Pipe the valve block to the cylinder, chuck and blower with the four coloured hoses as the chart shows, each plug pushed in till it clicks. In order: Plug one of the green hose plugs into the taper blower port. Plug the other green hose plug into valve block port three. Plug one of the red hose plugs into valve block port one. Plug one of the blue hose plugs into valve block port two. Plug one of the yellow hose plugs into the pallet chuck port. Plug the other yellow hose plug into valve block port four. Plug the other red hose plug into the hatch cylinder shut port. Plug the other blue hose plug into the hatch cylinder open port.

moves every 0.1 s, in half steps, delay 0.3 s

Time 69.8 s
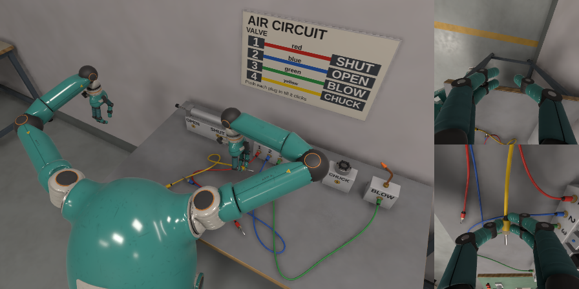C547 R520718418515598491552500585007t500487644i512510646m488512646e565664366 L372720506500600500545500589025t500521646i512480647m488480647e329676451

B496491441
B497492451
B498494464
B498497478
hold
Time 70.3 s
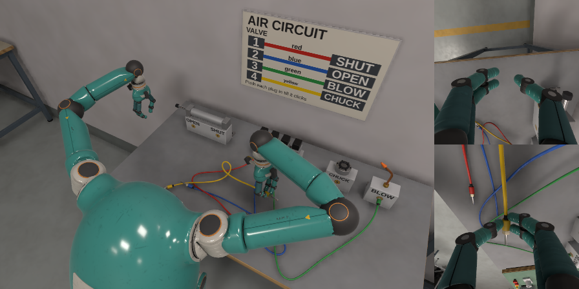C547 R538718389512598488571500570007t500487644i512510646m488512646e568664330 L416720511500600500566500575025t500521646i512480647m488480647e359676468

hold
hold
hold
hold
hold
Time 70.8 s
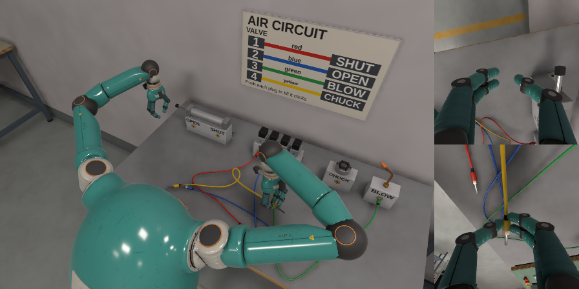C547 R540718382512598487575500566007t500487644i512510646m488512646e568664324 L425720510500600500570500572025t500521646i512480647m488480647e364676470

hold
hold
hold
hold
hold
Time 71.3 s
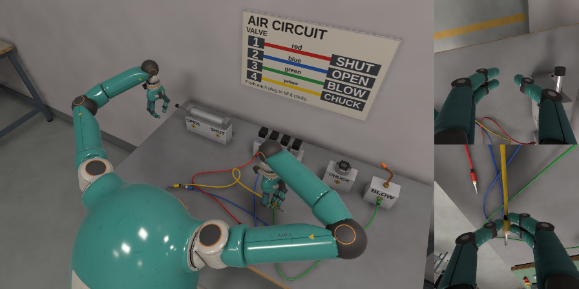C547 R540718382512598487575500566007t500487644i512509646m488512646e568664324 L426720510500600500570500572025t500521646i512480647m488480647e364676470

hold
hold
hold
hold
hold
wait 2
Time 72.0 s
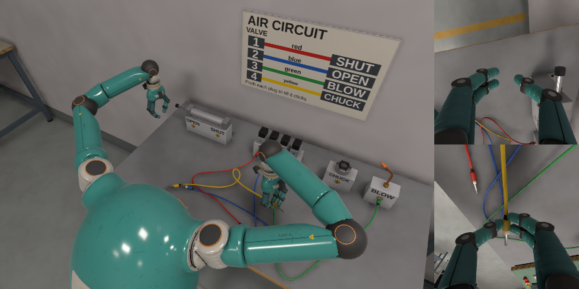C547 R541718382512598487575500566006t500487644i512509645m488512646e568664324 L426720510500600500570500572025t500521646i512480647m488480647e364676470

hold
hold
hold
hold
hold
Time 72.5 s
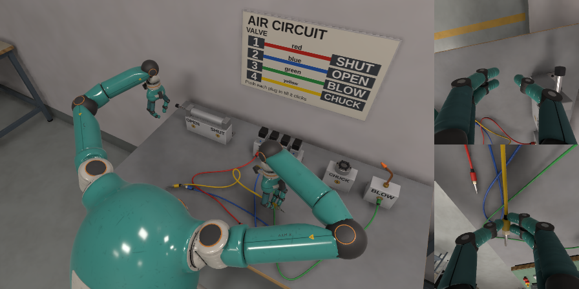C547 R541718382512598487575500566006t500487644i512509645m488512646e568664324 L426720510500600500570500572025t500521646i512480647m488480647e364676470

hold
hold
hold
hold
hold
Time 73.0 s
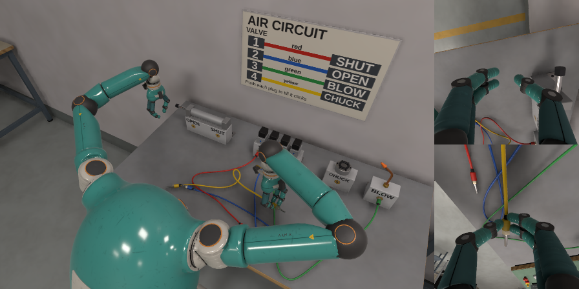C547 R541718382512598487575500566006t500487644i512509645m488512646e568664324 L426720510500600500570500572025t500521646i512480647m488480647e364676470

hold
hold
R518502497502486501500
R539504494502470501500
R558506489502454504500
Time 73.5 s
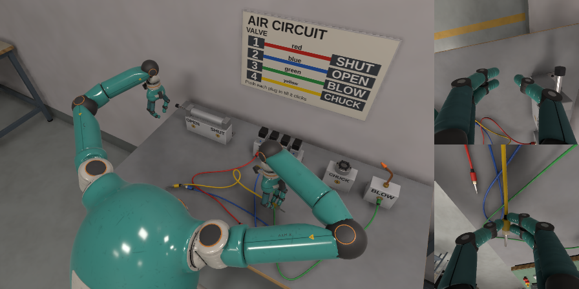C547 R541718382512598487575500566006t500487644i512508645m488512646e568664324 L426720510500600500570500572025t500521646i512480647m488480647e364676470

R572506486503444507500
R581508486503436507500
R586510489502430504500
R586512494501428506500
R585514498500428507500
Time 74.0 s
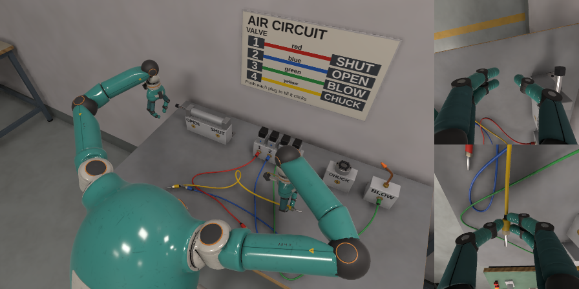C547 R557720380511599495540501592006t500487644i512508645m488512646e565666310 L426720510500600500570500572025t500521646i512480647m488480647e364676469

R582516504500428507500
R580516511499426506500
R575520523499426506500
R568526535497428505500
R560532551497428505500
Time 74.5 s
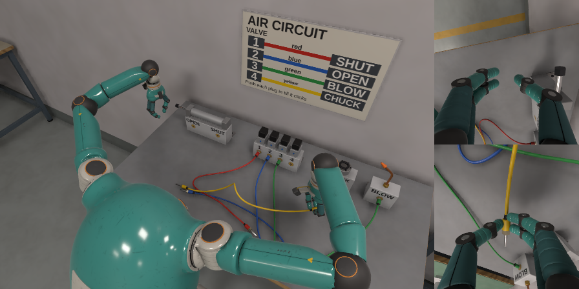C547 R580723380506600501474500596006t500487644i512508645m488511646e564667306 L426720510500600500570500572025t500521646i512480647m488480647e364676470

R552536565495430504500e524518580
R544542569496436502500e519514587
R539544566497446501500e515522582
R530546551497466501500e510526565
R522544537498482499500
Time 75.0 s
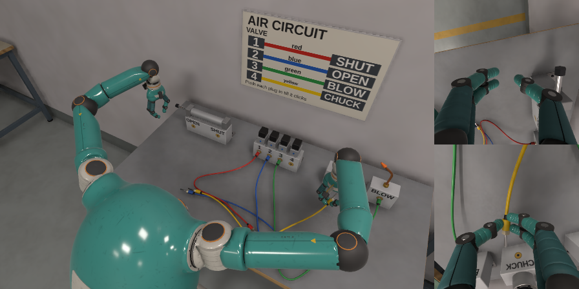C547 R594731392500600500425500566006t500487644i512508645m488511646e569671319 L426720510500600500570500572025t500521646i512480647m488480647e364676470

R512524519501492498500
hold
hold
R500500500
R502500501
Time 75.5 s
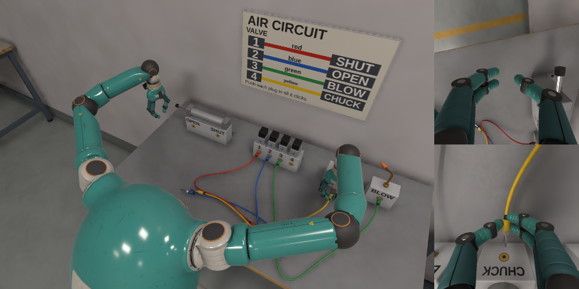C547 R600741402499600498412500547006t500487644i512508645m488511646e572676335 L426720510500600500570500572025t500521646i512480647m488480647e364676470

R509500508494498501500
R514498516490496505500
R517500522487496506500
R517498522488496504500
R515498518493498503500
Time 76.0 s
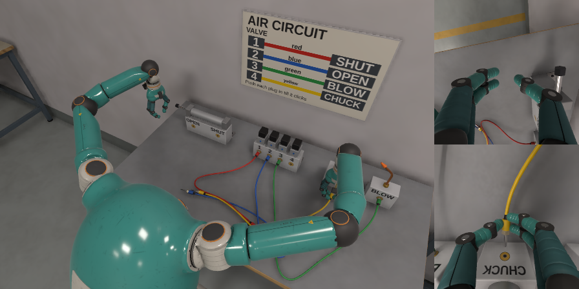C547 R602741404498600495411500546006t500487644i512508645m488511646e572678340 L426720510500600500570500572025t500521646i512480647m488480647e364676470

R511500516
R508500517
R510498518
R509500512
R506500506501500498500
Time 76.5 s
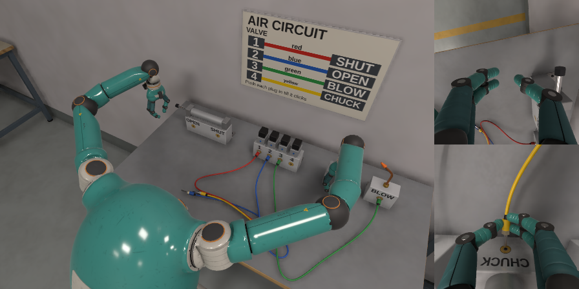C547 R605741408495599490410500544006t500487644i512508645m488511646e571680350 L426720510500600500570500572025t500521646i512480647m488480647e364676470

hold
hold
R500500500
hold
hold
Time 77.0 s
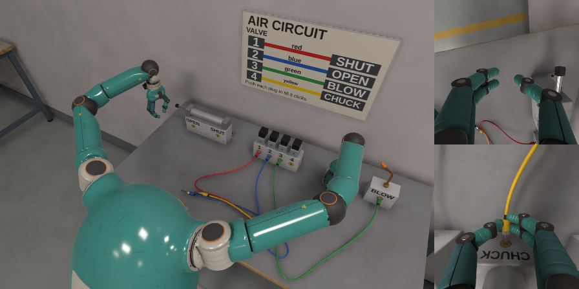C547 R607741411495599490410500544006t500487644i512508645m488511646e570680353 L426720510500600500570500572025t500521646i512480647m488480647e364676470

hold
hold
hold
hold
hold
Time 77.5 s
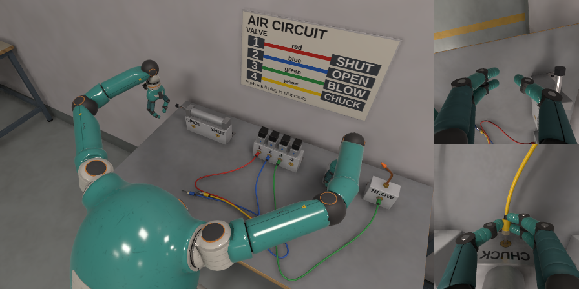C547 R607741411495599490410500544006t500487644i512508645m488511646e570680353 L426720510500600500570500572025t500521646i512480647m488480647e364676470

hold
R504500505506500499500
R507498511510500495500
R509498515511500493500
R512498522510500495500
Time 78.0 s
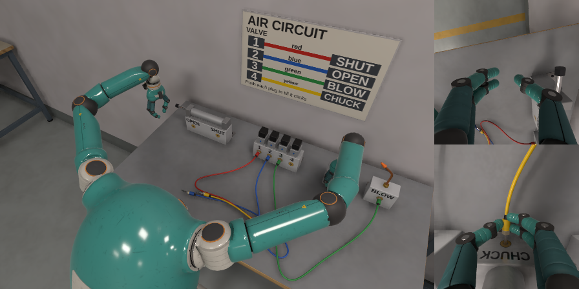C547 R607741411496600492410500544006t500487644i512508645m488511646e570680353 L426720510500600500570500572025t500521646i512480647m488480647e364676470

R515498526508500498500
R515500526
R517500527
R516500528
hold
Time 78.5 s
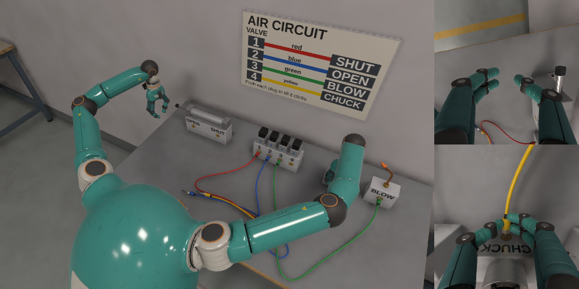C547 R609740413498600497411500545005t500488644i512509645m488512647e570681352 L425719510500600500570499572025t500521646i512480647m488480647e364676470

hold
R502500504
R498500496
R498500496
hold
